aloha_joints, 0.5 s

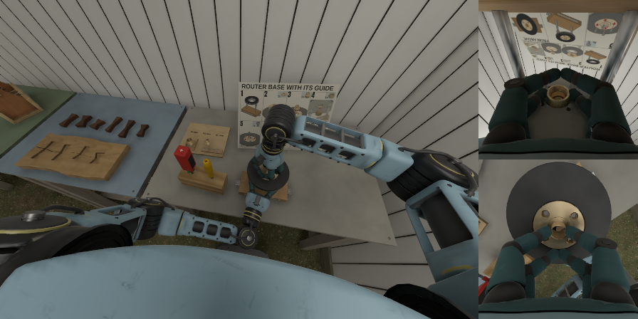R joints 70 25 -81 107 -107 95 30, 398 -29 169, 0 1 -100, -65 -76 -1, 16, tips 18 -16 131, 19 17 131, -19 6 127, -19 -6 128. L joints 23 17 -96 90 -77 -79 19, 408 -40 111, 97 -21 11, 21 98 0, 0, tips 18 10 127, 19 -4 125, -19 -24 131, -19 24 131. Torso joints 815. Base. Head 10 57. Camera 122 12 652, 53 10 -84, 17 -98 0
[0.406, 0.294, -1.668, 1.577, -1.353, -1.380, 0.332, 0.00, 0.018, 0.010, 0.127, 0.019, -0.004, 0.125, -0.019, -0.024, 0.131, -0.019, 0.024, 0.131, 1.228, 0.428, -1.417, 1.867, -1.870, 1.661, 0.532, 0.15, 0.018, -0.016, 0.131, 0.019, 0.017, 0.131, -0.019, 0.006, 0.127, -0.019, -0.006, 0.128, 0.815, 0.000, 0.000, 0.000, 0.176, 0.996]

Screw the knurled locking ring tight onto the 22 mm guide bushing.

[0.406, 0.292, -1.668, 1.575, -1.351, -1.379, 0.331, 0.00, 0.018, 0.009, 0.126, 0.019, -0.003, 0.124, -0.019, -0.002, 0.123, -0.019, 0.001, 0.123, 1.144, 0.369, -1.311, 1.768, -1.949, 1.734, 1.697, 0.02, 0.019, -0.006, 0.127, 0.019, -0.001, 0.124, -0.019, 0.001, 0.125, -0.019, 0.000, 0.125, 0.815, 0.000, 0.000, 0.000, 0.174, 0.995]
